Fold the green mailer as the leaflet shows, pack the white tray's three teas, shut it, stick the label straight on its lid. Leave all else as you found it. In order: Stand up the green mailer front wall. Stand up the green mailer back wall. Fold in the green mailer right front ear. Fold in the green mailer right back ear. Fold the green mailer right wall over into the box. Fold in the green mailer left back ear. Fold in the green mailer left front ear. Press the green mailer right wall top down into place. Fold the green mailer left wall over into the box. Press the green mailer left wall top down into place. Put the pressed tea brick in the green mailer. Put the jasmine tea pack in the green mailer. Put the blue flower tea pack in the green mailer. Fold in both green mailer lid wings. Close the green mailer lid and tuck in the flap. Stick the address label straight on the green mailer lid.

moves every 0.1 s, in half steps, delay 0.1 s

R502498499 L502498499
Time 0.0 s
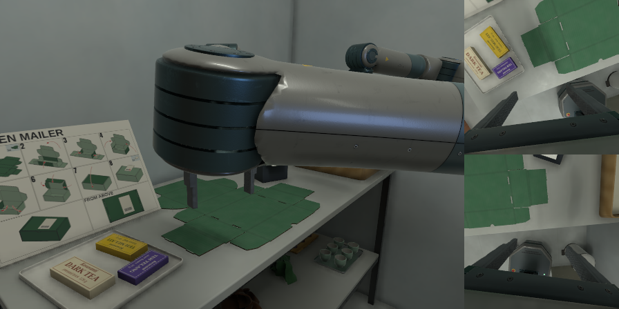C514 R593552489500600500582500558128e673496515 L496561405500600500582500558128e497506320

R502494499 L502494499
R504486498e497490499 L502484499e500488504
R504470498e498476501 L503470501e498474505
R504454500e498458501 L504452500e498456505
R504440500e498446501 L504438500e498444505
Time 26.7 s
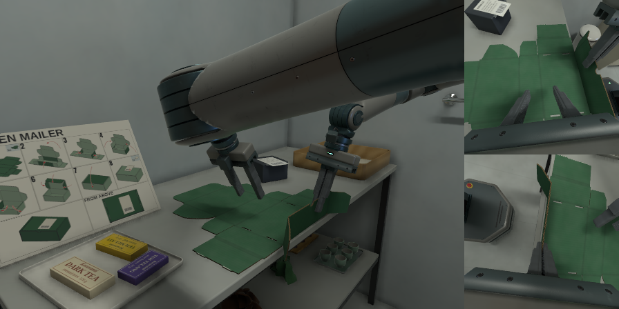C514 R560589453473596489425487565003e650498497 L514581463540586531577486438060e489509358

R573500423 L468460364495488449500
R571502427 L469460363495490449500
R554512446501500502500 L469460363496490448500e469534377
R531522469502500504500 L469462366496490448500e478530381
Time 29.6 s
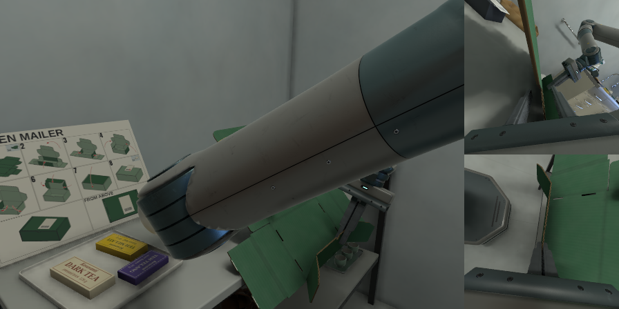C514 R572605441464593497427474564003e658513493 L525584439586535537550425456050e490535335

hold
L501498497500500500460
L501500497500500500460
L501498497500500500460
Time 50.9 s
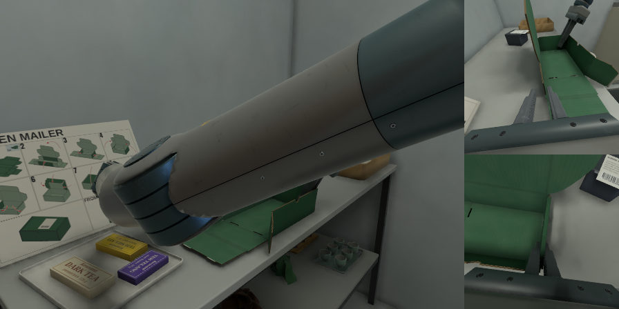C514 R555593482466590528567502575009e646495498 L479588443557556560575494434030e485529332

L474502511465478506500
L481500521463476507500
L488496524462474508500
L493492526462474508500
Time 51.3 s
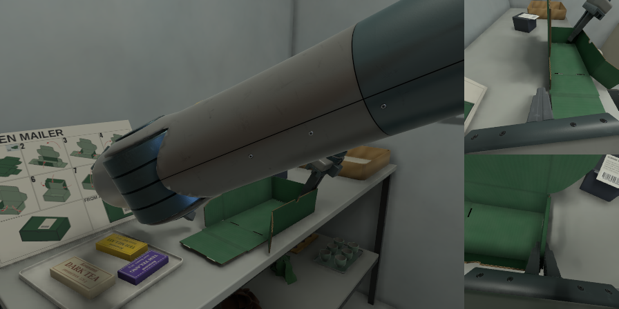C514 R555593482466590528567502575009e646495498 L474589444548568555583485446000e483523333

L498490528462474508500
L515500535467480505500
L541520546479486504500
L559530533488490499500e521504541
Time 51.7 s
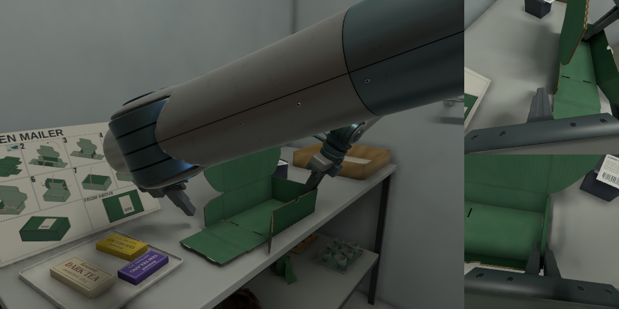C514 R555593482466590528567502575009e646495498 L475588449539580546590479461000e482516340

L562526498492486493500
L556514465493478495500
L557504449496472502500
L563500453501468511500
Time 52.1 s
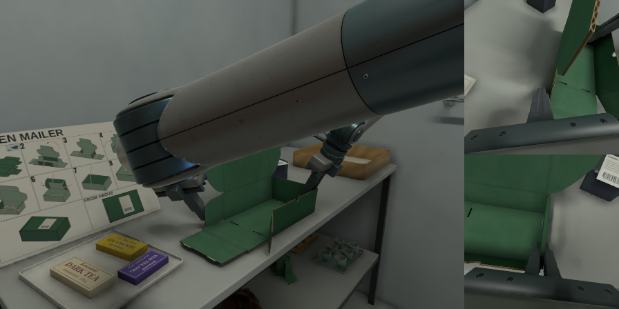C514 R555593482466590528567502575009e646494498 L484593450536582545592476470000e483516341

L570500465503464519500
L571498480506464521500
L562498494507470519500
L553496503506474517500
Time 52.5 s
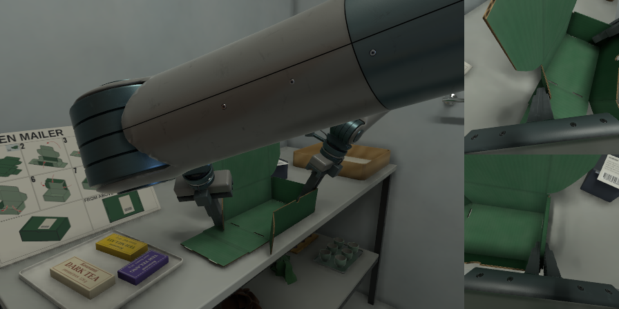C514 R555593482466590528566502575009e646494498 L494593444518584551598486489000e477514328

L544498507505478515500
L543500514501478515500e514516529
L547500526496474513500e524516557
L547498544488468513500
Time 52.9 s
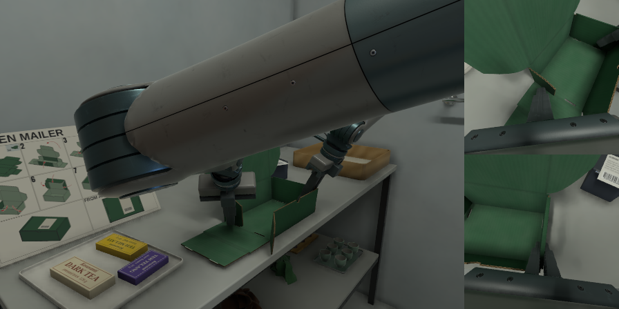C514 R555593482466590528566502575009e646494498 L501593446503584555600495501000e477515328

L543498559483466511500
L530498568482464509500
L515498571484466504500
L503498564488466499500
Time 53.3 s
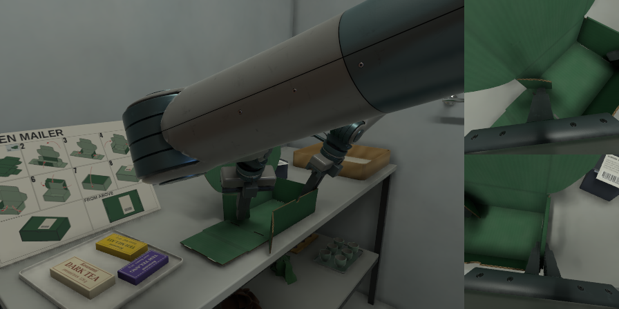C514 R555593482466590528567502574009e646495498 L507593455489588547598502520000e484517343

L496496545496468493500
L494496528501474493500
L497498513504482494500
hold
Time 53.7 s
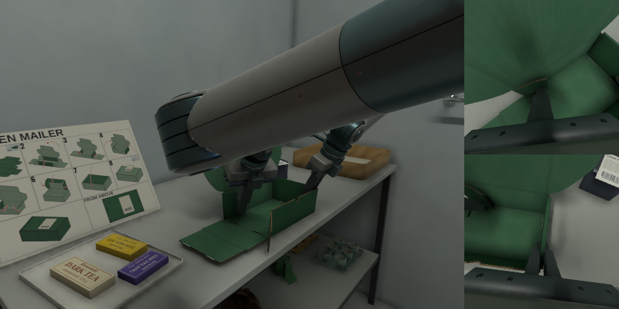C514 R555593482466590528567502574009e646495498 L507593463484589542593500536000e490518354

hold
L499498498
hold
L500498496
L506498472504502496500
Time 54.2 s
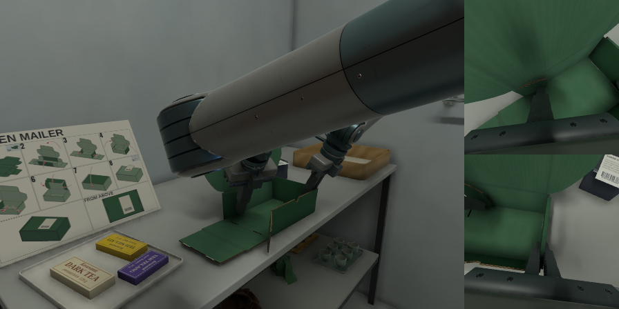C514 R555593482466590528567502574009e646495498 L506593463484589542592499539000e491518355

L512498443510502488500
L496498417516500479500e449518389
L478498406522500469500e443520359
L459496422521502465500e449508371
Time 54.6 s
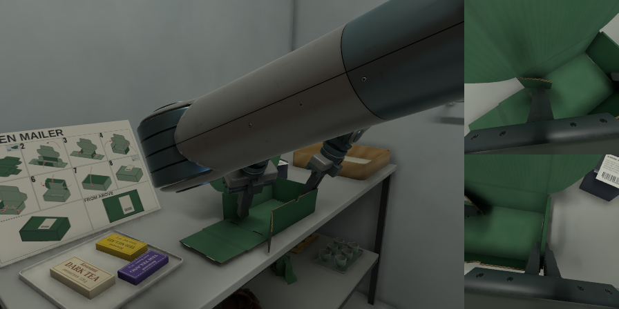C514 R555593482466590528567502574009e646495498 L507593455490588547592490538000e487520346

L454498445512504462500
L452496466504504464500
L453496474500504464500
L467494447496500470500
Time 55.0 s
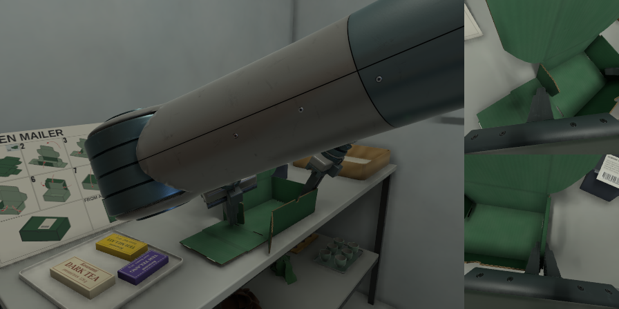C514 R555593482466590528567502575009e646495498 L500593446508585553589470535000e480521329

L486492411490498476500
L503494376484496481500e476480416
L516496362480494483500e478478411
L541500368479494484500e484482423
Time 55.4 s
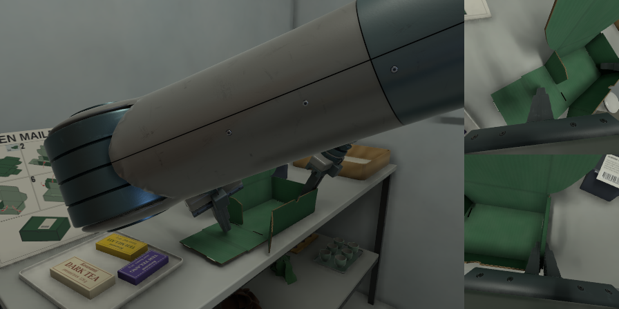C514 R555593482466590528567502575009e646495498 L497593429520586547583460539000e475517314

L570504382477494485500
L596508396477496485500
L611508409477496485500
L622512435477494485500
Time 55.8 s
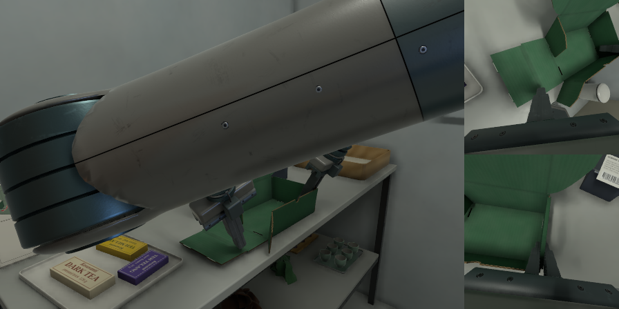C514 R555593482466590528567502575009e646495498 L508593414525589539578458546000e474516306

L631510466477494485500
L611510520482496487500e516522581
L578506566487498491500
L524502571494498496500
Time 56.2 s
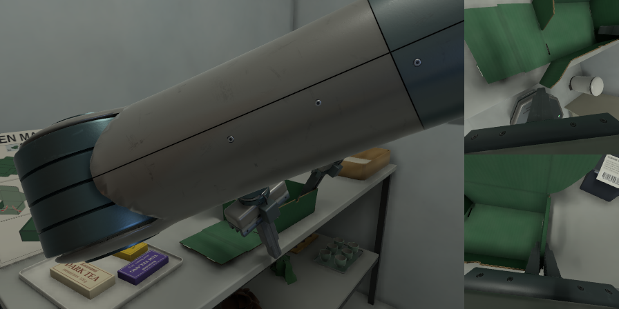C514 R555593482466590528567502575009e646495498 L527595410531590529574458553000e476520309

L476498546498494501500
L441496521503492505500
L421496513505492506500
L421496522504492507500
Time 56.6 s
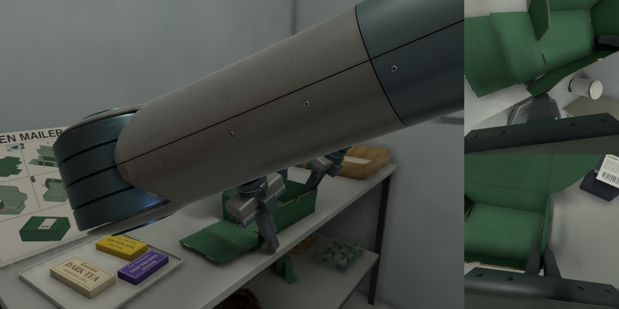C514 R555593482466590528567502574009e646495498 L524595418530591529572459556000e477520319

L428496534502492504500
L442496549499492503500
L454496561498494501500
L471496572496494500500
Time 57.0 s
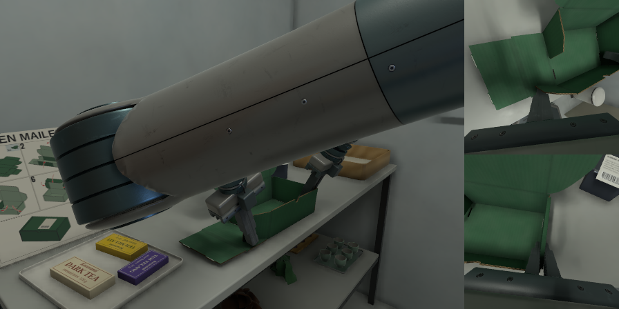C514 R555593482466590528567502574009e646495498 L512595424527591531571460558000e477518319

L489498581494494496500e523494591
L512498581489494496500
L529500575482496496500
L547500562479496497500
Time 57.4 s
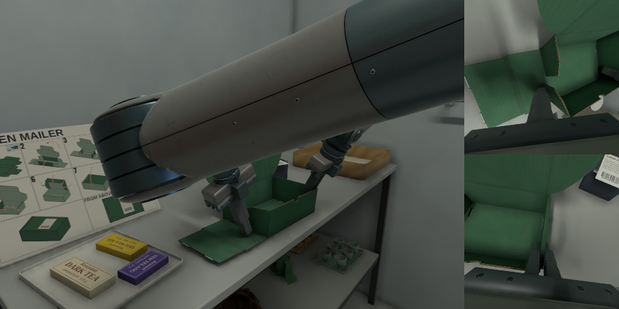C514 R555593482466590529567502574009e645495497 L511595436528592527568461562000e480518332

L556498548474496497500
L567500531474496497500
L573498517472496498500
L564498503479496499500
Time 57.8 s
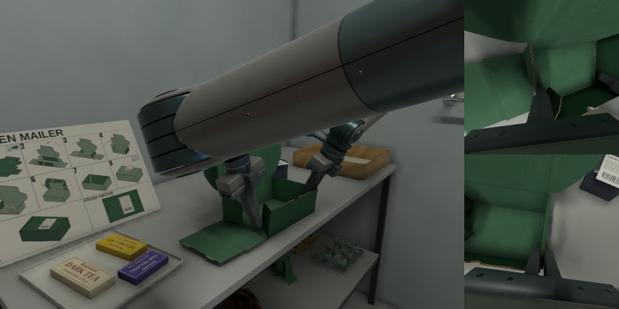C514 R555593482466590528567502574009e646495498 L519595444529595514566469568000e487516349

L547498496487496500500
L526500494493496499500
hold
hold
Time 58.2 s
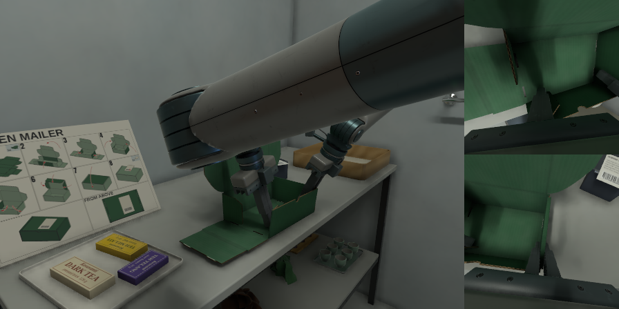C514 R555593482466590528566502575009e646495498 L527595444529595507564475572000e491516356

hold
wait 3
L496498497503500501500
L469496500510498502500
L437496500519498502500e473500460
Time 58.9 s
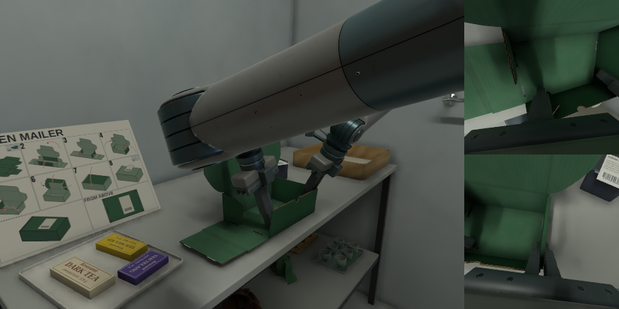C514 R555593482466590528566502575009e646495498 L527596444529595507564475572000e491516356

L417496486527496500500e458504425
L417496463531496500500
L429496435530496503500
L447488417525496505500
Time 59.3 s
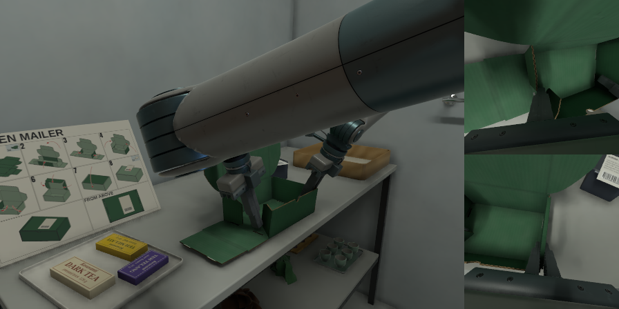C514 R555593482466590528566502575009e646495498 L516595443529594519563467570000e485516346

L464452433517498507500
L480412461510498506500
L494382496e473438487
L508380521504498503500e483436520
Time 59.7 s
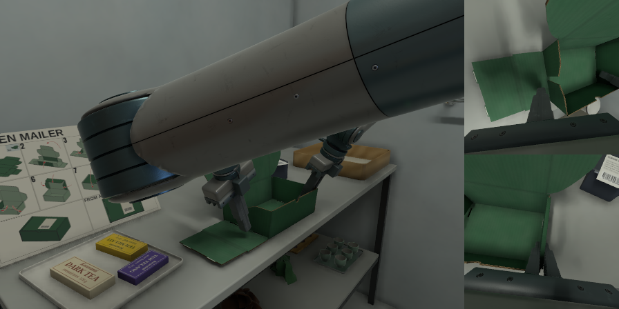C514 R555593482466590528567502575009e646495498 L509590432525592531563461567000e478515328

L529404553
L548432581502500504500
L564458605502500504500
L568470613
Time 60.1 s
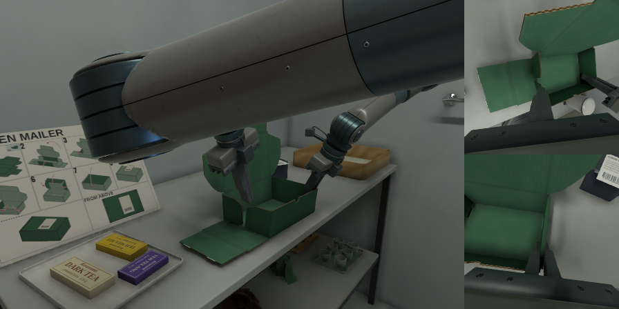C514 R555593482466590528567502575009e646495498 L512573439523592532563460567000e476507334

L572482616504500503500e557490622
L570490617504498504500
L569498620
L569502620504498504500
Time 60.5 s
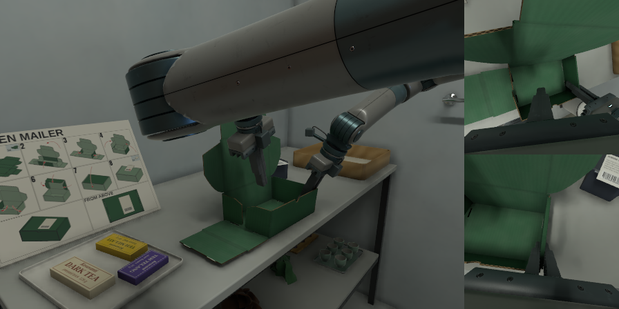C514 R555593482466590528567502575009e646495498 L523570458522592533564461566000e484505353

L569506620
L570510617
L573518613e609504606
L571526605e615506599
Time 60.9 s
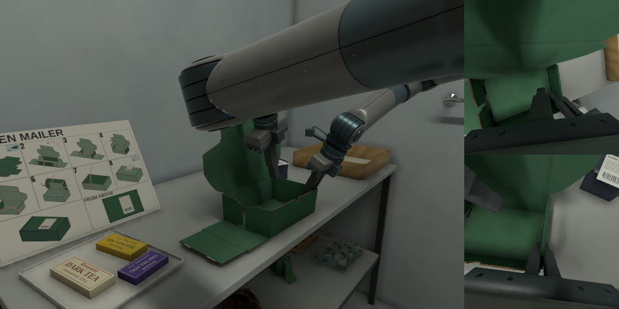C514 R555593482466590528567502575009e646495498 L533571477520592534564461566000e498505372

L551536575e591512571
L527544540e560520539
L506544513
L500538500
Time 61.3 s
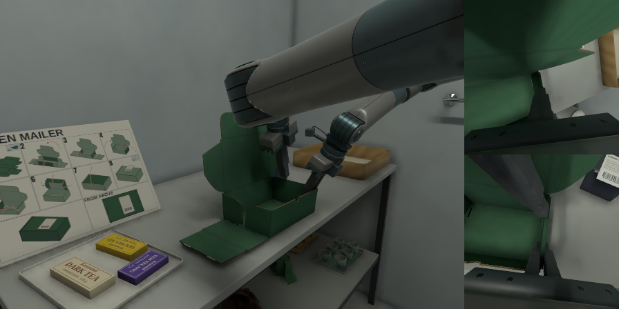C514 R555593482465590528567503574009e646495498 L543576491520592534564462566000e513506384

L499524498503500501500
hold
hold
hold
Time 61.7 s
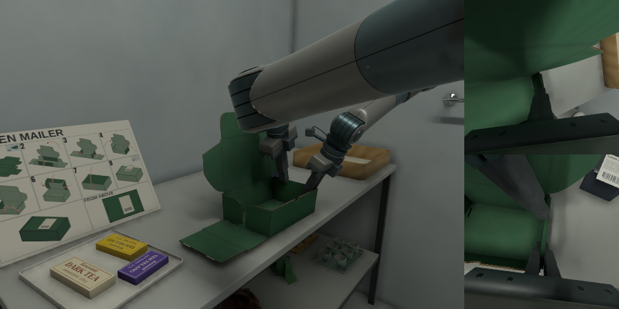C514 R555593482466590528567502574009e646495498 L542579492520591536564460566000e514508384

R499500498501500502509 L503528496
L501538497
L501546497
R499500498502500499509 L500556496
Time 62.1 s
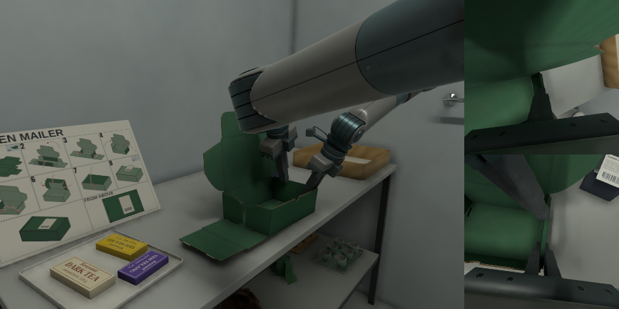C514 R555593482465589528567503574010e646495498 L542579492520591536564460565000e514509384

L500556496
L500556496
hold
hold
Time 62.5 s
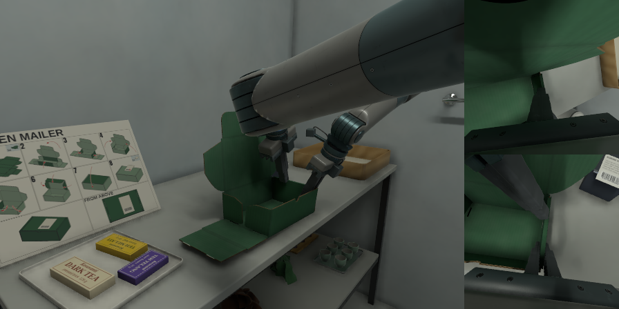C514 R555593482465589529567502574010e646495497 L542580492522590537564458565000e514510384

hold
L501550497
L501534497
L503516496
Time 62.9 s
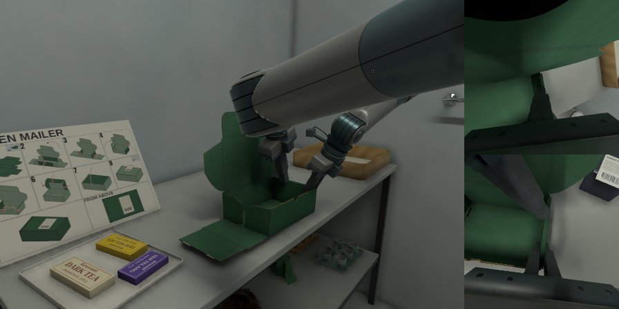C514 R555593482465589529567502574010e646495497 L542580492522590537564458565000e514510384

L503512496
hold
R499498498
R499498498500500500500
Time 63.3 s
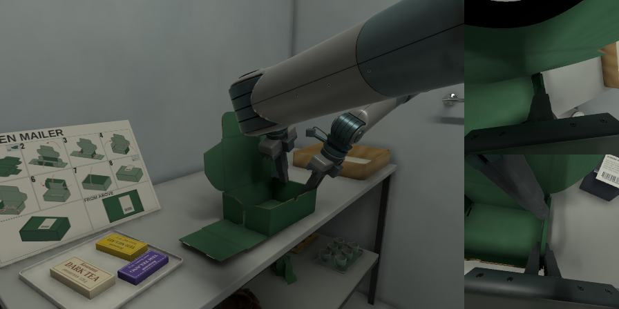C514 R555594482465589528567502574010e646495497 L542580492521591536564460565000e514509384

hold
hold
R499498498500500500490 L503498496
L500482491
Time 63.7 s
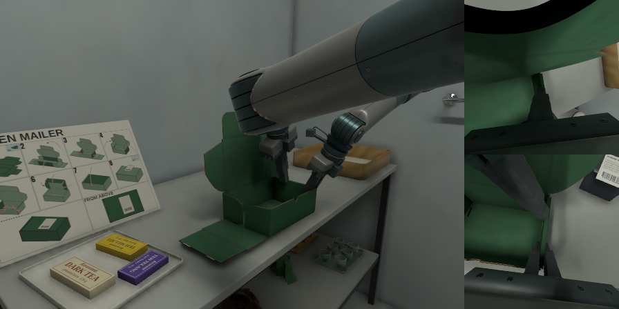C514 R555594482465589528567503574010e646495497 L542580492520591536564460566000e514509384

L488462463502500499500e455484473
L471444429503500496500e417478441
L450444400504500494500
L438452386504502491500
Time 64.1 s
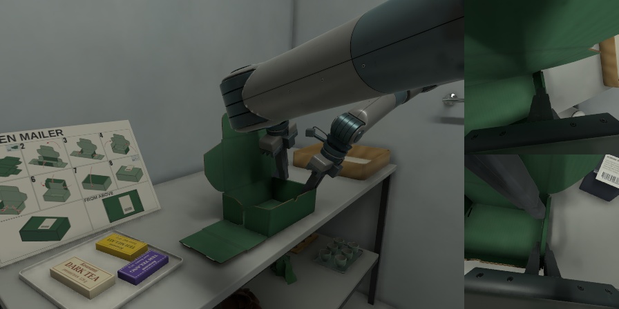C514 R555594482465589528567503574009e646495498 L541576488520591536564460566000e508507380

R501498497496500502500 L431466380504502491500
R502498499496500504500 L426476380504502491500
R503498501494500505500 L426480380504502491500e416508377
R503498501493500508500 L425482381504502489500e424504375
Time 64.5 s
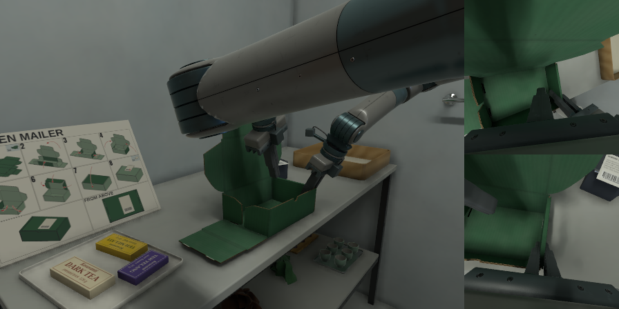C514 R555593482465589527567504574009e647495498 L531569471524589538563456564000e491507362

R502498499493500508500 L425482381504502489500
R502498499493500508500 L423484382504502491500
R502498499492500506500 L424490384504502491500
R502498499492500506500e516496501 L421498387504502491500
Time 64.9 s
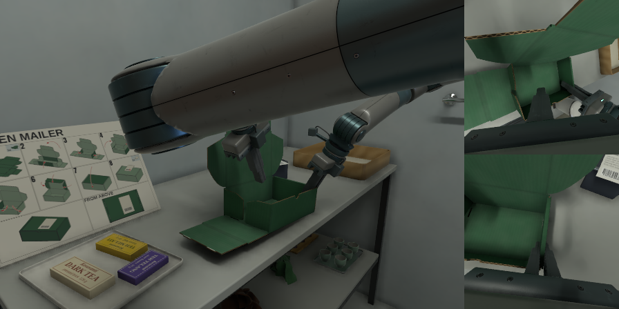C514 R555594482461589524566509574009e651495498 L519567452529587540561451562000e479508341

L419516393503502492500
R502498499497500504500 L416532399503502492500
L413544403503502492500e487522394
L414550404504500491500e494524398
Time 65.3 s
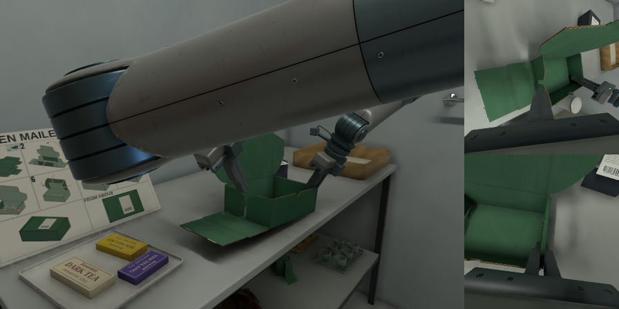C514 R555593483459589521566513574009e653495498 L506568435533584542559447561000e474510321

R499498498 L412550405504500491500e497520405
L414550404505500493500
L412550405505502493500
L418548412505502493500
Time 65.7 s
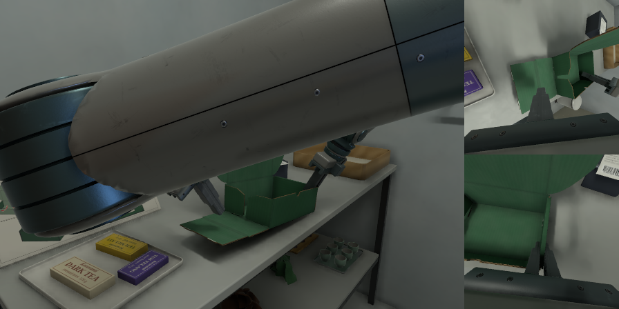C514 R555593483459589521566513574009e653495498 L490578418538581544556442559000e473514301

L441534436
L468518462
hold
hold
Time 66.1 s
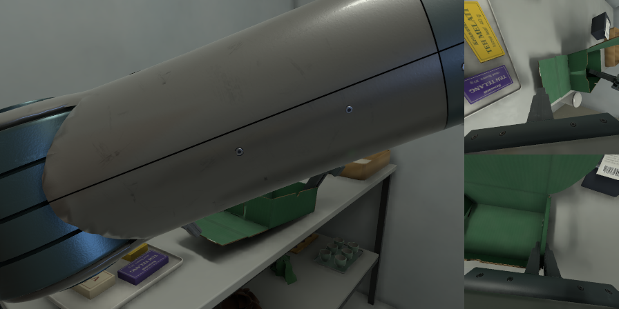C514 R555593483459589521566513574009e653495498 L481583408541579546555439557000e474516295

hold
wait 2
R502498499
L503498501
hold
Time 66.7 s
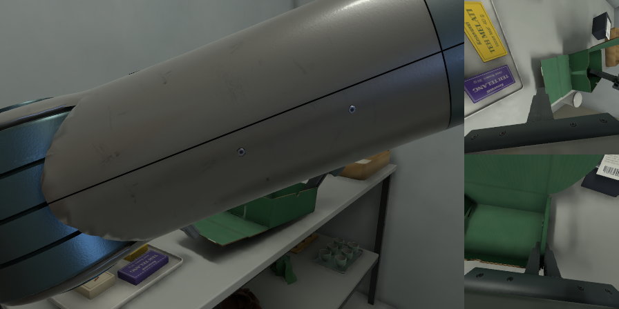C514 R555593483459589521566513574009e653495498 L481583408540579546555439557000e474516295

hold
hold
R502498499 L505528502
L508556507
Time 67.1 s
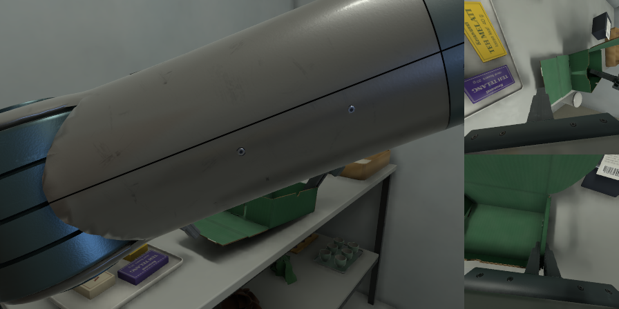C514 R555594483459589521566513574009e653495498 L481583408540579546555439557000e474516295

L521570519
L531554531e511528539
L536498536
L534440532
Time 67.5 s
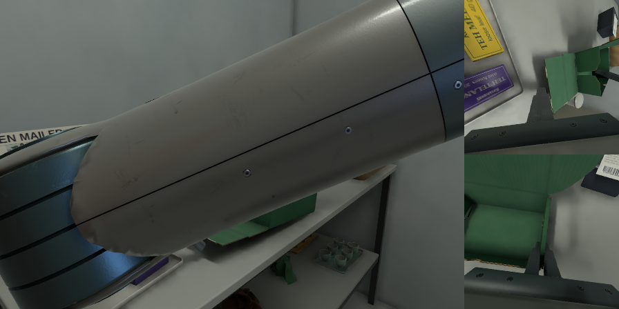C514 R555594483459589521566513574009e653495498 L484593412541579545555439557000e476521299

R502498499500500500500 L535398534
R500498496500498500500 L547388541502500499500
R500498496502498499500 L560398557503500496500
R498498496504498496500 L570412568504500496515e494476555
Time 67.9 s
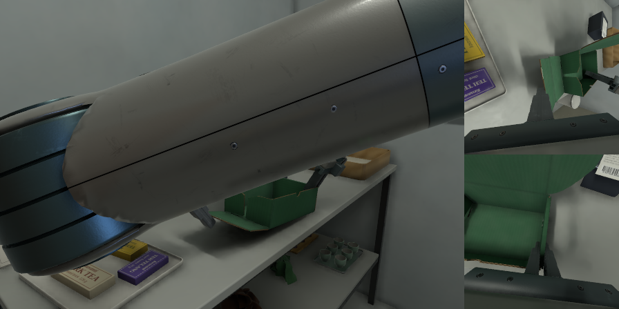C514 R555594483459589521566513574009e653495498 L490579418540579546555439557000e474516301

R498498496506500495500 L573438573505500493500e500488563
R498498496506500495500 L570462568507500492530
R497498495506500495500 L563488563507502492500
R497498495504500496500 L557506556508502494510
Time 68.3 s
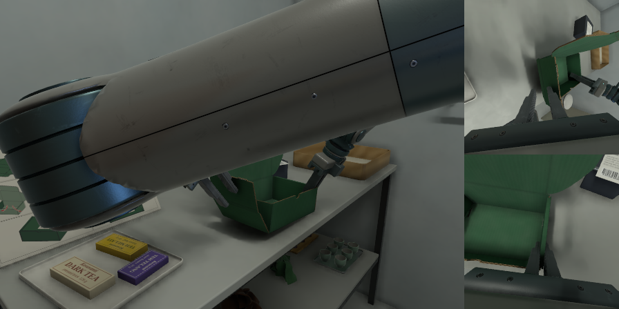C514 R555594483462589524566508574009e651495498 L500569429543576548552436556030e473513310

R497498495504500496500 L553518552506500495500
R500498496504500496500 L550522551506500495493
R500498496503500496500 L549518549504500496500
L546514546504500498519
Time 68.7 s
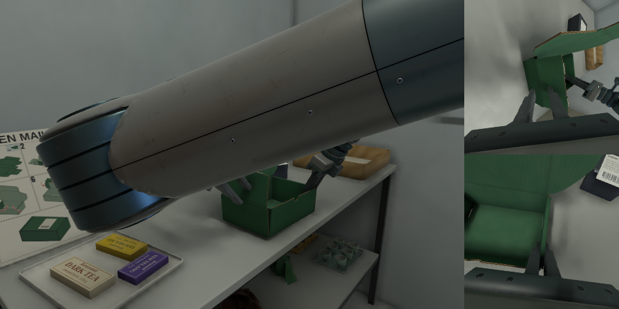C514 R555594483465589528566503575009e647495498 L509572438545573551551432553033e476517317

R500498496500500500500 L540520540493500508500
L533528530482500518524e510478573
L525538523472500525500e509460589
L517544516466500530500e514458596
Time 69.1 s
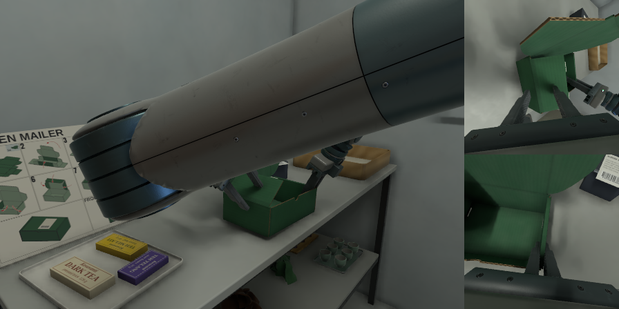C514 R555594482465589528567503575009e647495498 L515576444542577547553437556060e478519326

L510546511463498534500
L507546505462498537500
R498498496498500501500 L504546503462498537500
L500548500464500536489
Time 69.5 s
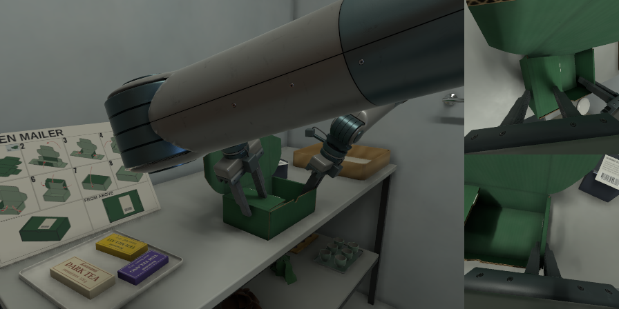C514 R555594483466589529567501574009e645495497 L516583446527591531562459567060e481512340

L498548496464500536500
R497498495 L497546495465500533486
L496546491466500530500
L496542493473500527500
